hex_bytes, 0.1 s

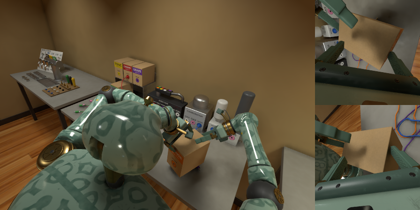R 232 513 562, -78 61 14, 46 42 78, 110. L 137 508 537, 46 83 31, -69 56 -47, 110. Base. Camera 732, 2 51 86, 100 -4 0

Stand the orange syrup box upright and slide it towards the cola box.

800800800800800800044800800800800800800025837892894
